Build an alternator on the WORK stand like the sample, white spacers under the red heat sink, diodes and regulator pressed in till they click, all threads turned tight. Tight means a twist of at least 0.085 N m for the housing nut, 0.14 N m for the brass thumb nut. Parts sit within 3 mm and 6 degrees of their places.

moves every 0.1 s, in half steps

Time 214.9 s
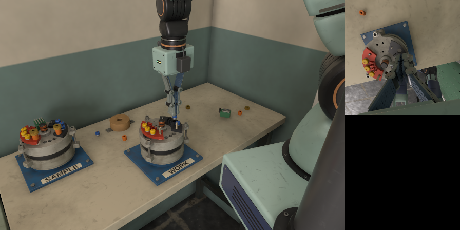C531 R501591410501600500578500563001e529456357

R500516500
R500516500
R500518500
R500524500
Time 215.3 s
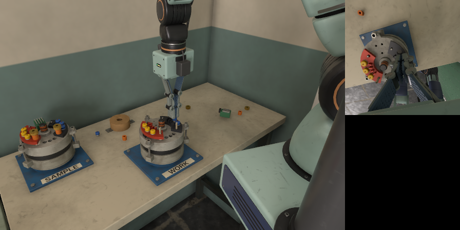C531 R501593410501600500579500562001e527457358

R500530500
R500528500
R500530500
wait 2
R500516500
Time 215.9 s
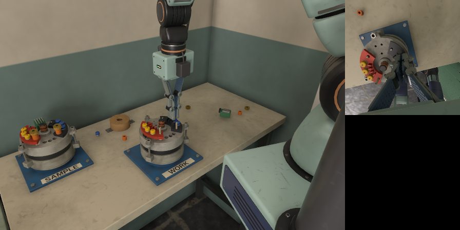C531 R501593410501600499579500562001e527457359

R500504500500500500510
R501500498500500500506
hold
hold
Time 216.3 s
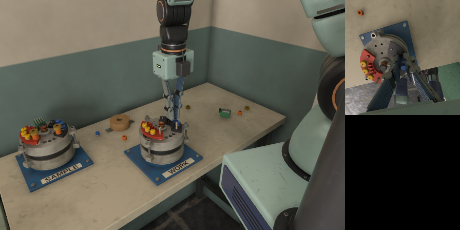C531 R501593410501600499579500562012e527457358

hold
hold
R500488500
R494474501
R463474510500496500500
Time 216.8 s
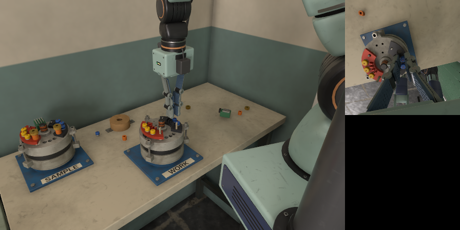C531 R501590410501600499579500562012e529456357

R428486521500492500497
R405506528501490498500
R396518532500490500500
R393528532500490500500
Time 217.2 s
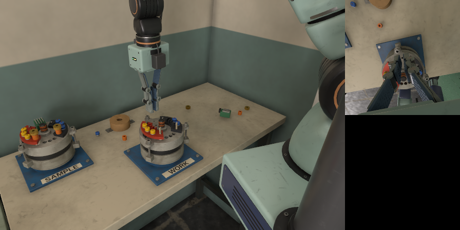C531 R482591416501600499574500567008e519463360

R394534533502490501500
R396540532501488503500
R398544531501488503500e440576529
R398548531501488503500
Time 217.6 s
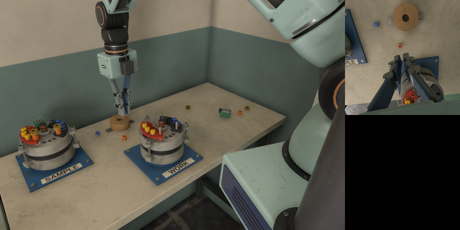C531 R460599422501600499569500573008e505478367

R397548530502488501500
R404544530502490501500
R412540528501490503500
R434532523501492503500
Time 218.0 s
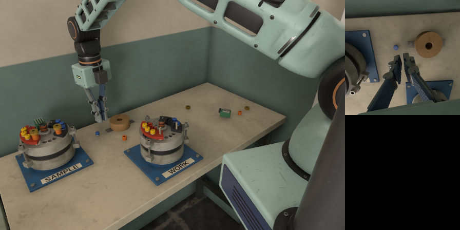C531 R439609428502600499562500578008e495499374

R457520516
R481508507502498504500
hold
R500500500
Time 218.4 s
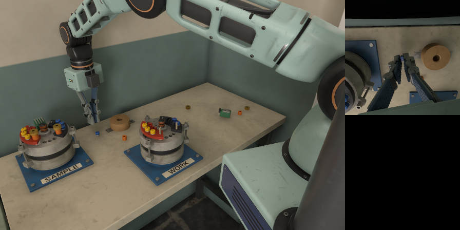C531 R433612430501600499561500580008e493506376

hold
hold
R501508498
R502518497500502500500
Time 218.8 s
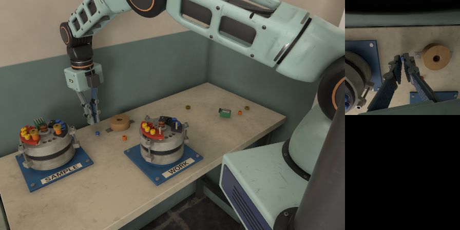C531 R433612430500600500561500580008e493506376

R505530492
R506536490
R504532493
R501522498500502500500
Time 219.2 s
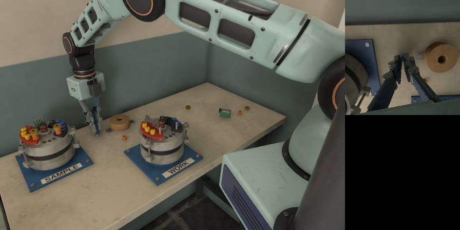C531 R434619428500600499561500579008e492508375

hold
R502504501500500500500
hold
R500504500500500500495
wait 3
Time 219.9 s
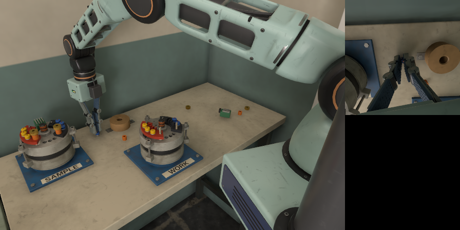C531 R434619428500600499562500578008e492508376

hold
hold
hold
hold
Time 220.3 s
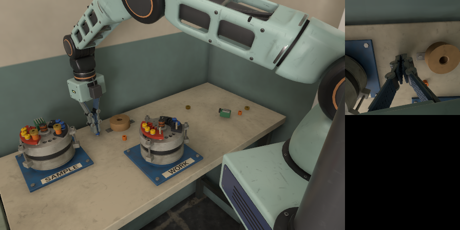C531 R434620428500600499562500578001e492508376

hold
hold
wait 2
R502488501
R508470498
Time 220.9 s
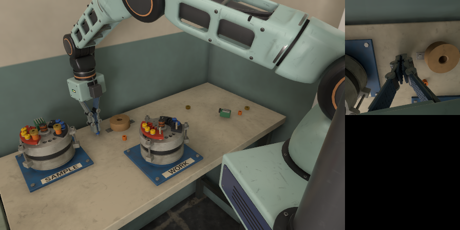C531 R435618428500600499562500578001e492508375

R533450492
R562438484
R584434479e538398469
R592436477498498499500
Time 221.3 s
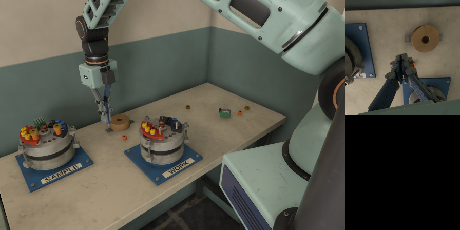C531 R448605424500600500562500579001e498490371

R595438477
R599438477
R600440475
R600446475
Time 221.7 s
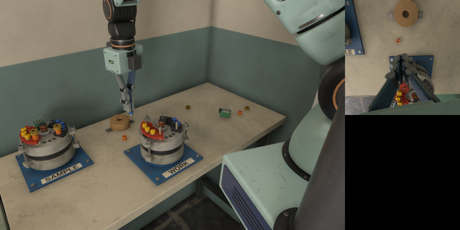C531 R469592419500600500561500579001e511470365

R606456477
R609468476499498497500
R605484476
R592498477
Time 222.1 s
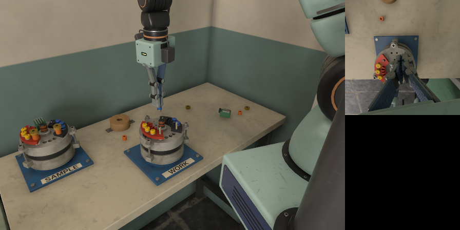C531 R492586414500600500560500580001e526458359

R558516487
R521526497e490506505
R502520501
R497508501
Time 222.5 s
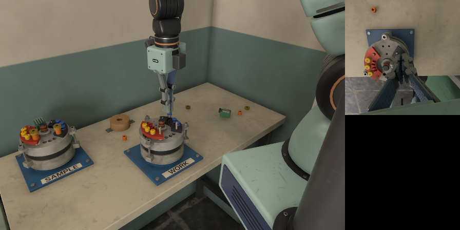C531 R497590413501600500560500580001e528457359

hold
hold
R500506500500502500500
R500512500
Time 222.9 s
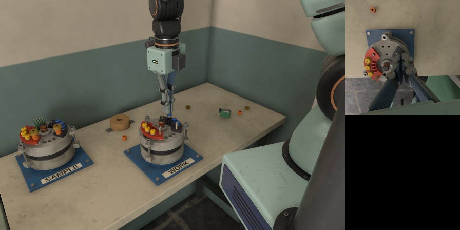C531 R497591413501600500561500579001e527457359

R500516500
R500516500
R500518500
R500524500
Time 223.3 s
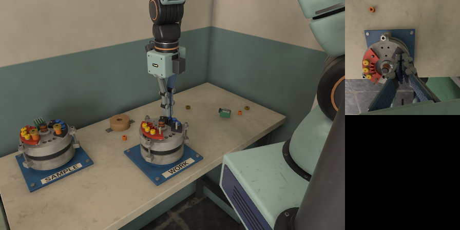C531 R497593413501600500561500579001e526458361

R500528500
R500528500
R500530500
hold
hold
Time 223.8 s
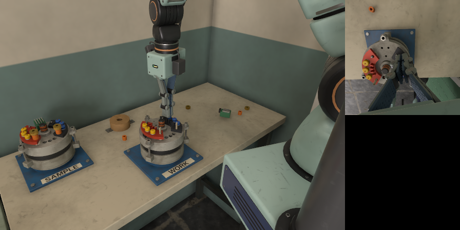C531 R496594413501600500561500579001e526459361

R500516500
R500502500500500500506
R500500500
hold
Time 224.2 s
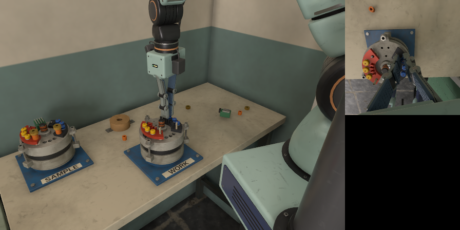C531 R496593413501600500561500579011e526458361

hold
hold
hold
R500486500
R505470503
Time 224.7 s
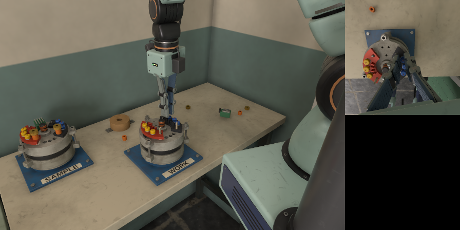C531 R496591413501600500561500579012e527458360

R525468520500498500500
R549480538500494500528
R571506556500492500500
R585530565500488500500
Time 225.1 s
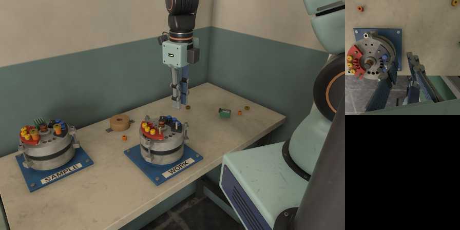C531 R508589422501600500557500582031e532456363

R589540569500488500500
R590540570500488500500
R589540569500488500500e518530565
R589540569500488500500
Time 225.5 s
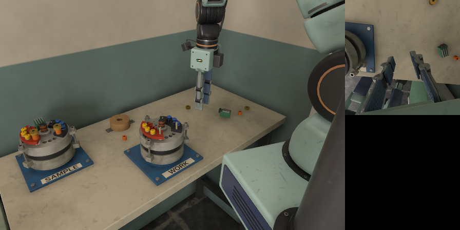C531 R528598438500600499549501587040e536462378

R587540568501488498500
R589540569503488499500
R585538567502488501500
R580534561500488500500
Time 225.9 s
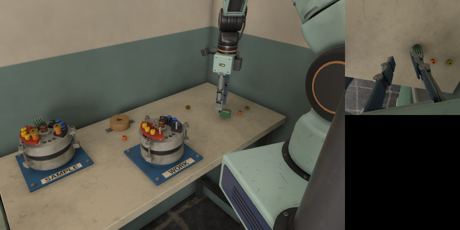C531 R546607452500600499541502591040e544470392

R560526544501492498500
R537516528503496499500
R517508515503498499500
R504502505
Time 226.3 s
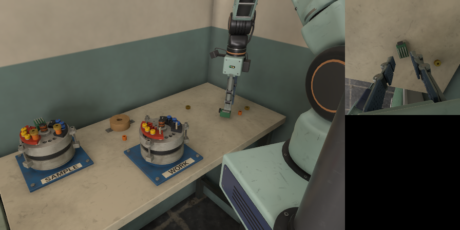C531 R553610458500600499538501592040e549475398

hold
hold
hold
hold
R501514503500498500500
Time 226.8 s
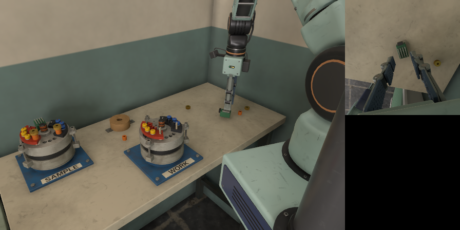C531 R553610458500600499538501592040e549475398

R501528506
R502534504500498500500
R499528502
R500516500
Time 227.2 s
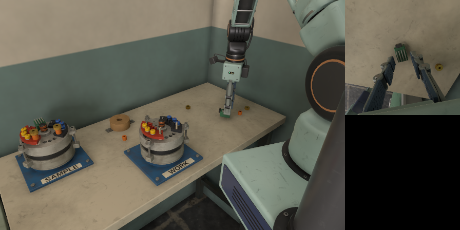C531 R553616458500600499537501593040e549478401

R500504500
hold
R500500500500500500460
hold
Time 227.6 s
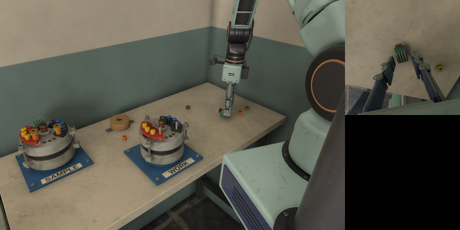C531 R553617458500600499537501593039e549479402

hold
hold
hold
hold
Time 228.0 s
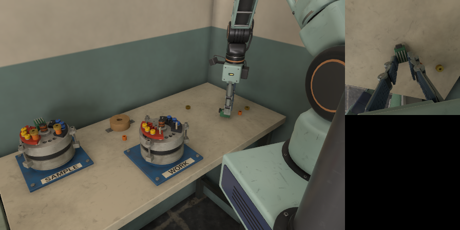C531 R553617458500600499537501593025e549479402

hold
hold
R497490498
R492478495500496500500
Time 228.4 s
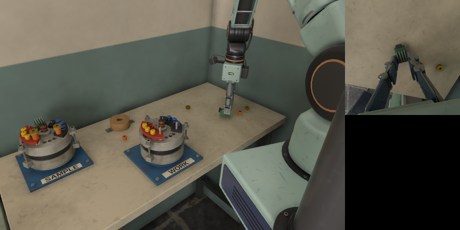C531 R553615458500600499537501593025e549478401

R474466481500472500500e490472475
R454460469499446502500e491464466
R438460456500430500500
R432460451500422500500
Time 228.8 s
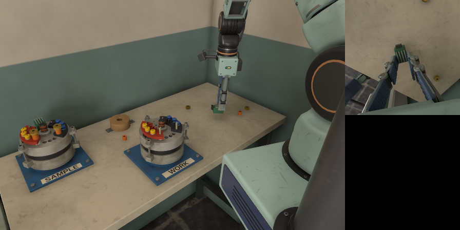C531 R542607451500600500496500600025e548471394

R426460449498418499500
R427460450498418499500
R427460450499418502500
R427460450499418502500
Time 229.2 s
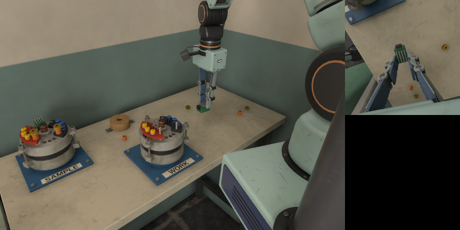C531 R527598440500600500439500579025e547463385

R429460451500418500500
R427460450500418500500
R428462448497418501500
R427462450497418501500
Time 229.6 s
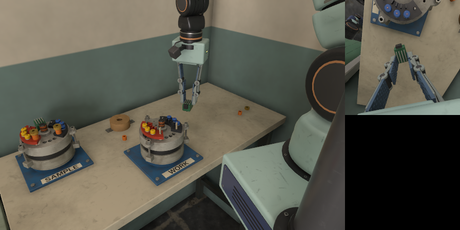C531 R511590429500600499404500528025e547458378

R427466450499420502500e493488474
R424470448499418502500
R421480446500418500500
R424492448500420500500
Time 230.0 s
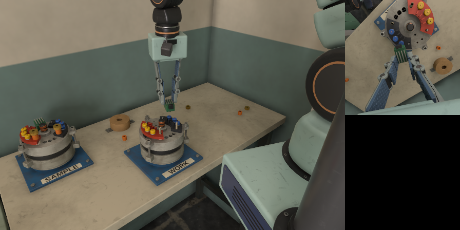C531 R494584417500600500405500467025e545456373

R431506452499430502500
R444516461499444502500
R467524477500470500500
R488524493500490500500
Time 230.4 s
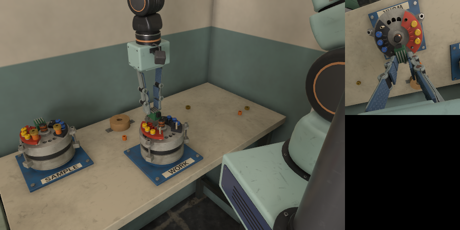C531 R485588410500600499422500438025e541458375

R498516499
hold
hold
hold
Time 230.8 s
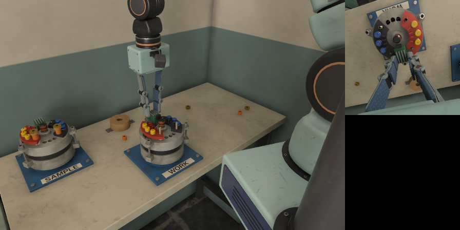C531 R485589410500600499422499438025e540459376

R502508501
R502516501501500503500
R500518500
R500516500
